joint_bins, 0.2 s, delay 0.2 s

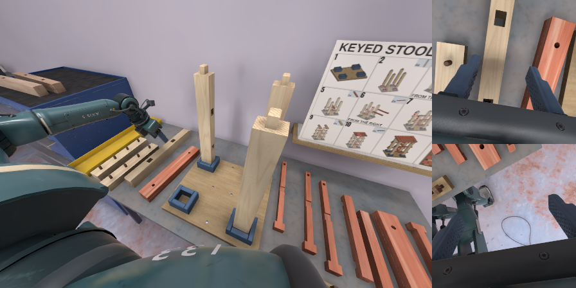R joints 47 135 -46 136 117 -77 23, 199 -431 255, -1 0 -100, -24 -97 0, 110. L joints 72 85 -80 95 -91 60 4, 469 489 127, 37 -8 -93, -10 -99 4, 61. Torso joints 298. Base. Head 25 41. Camera 106 36 535, 69 32 -65, 42 -91 0

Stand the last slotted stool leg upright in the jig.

128 128 128 128 128 128 128 255 128 128 128 128 128 128 128 142 128 128 128 128 128 128
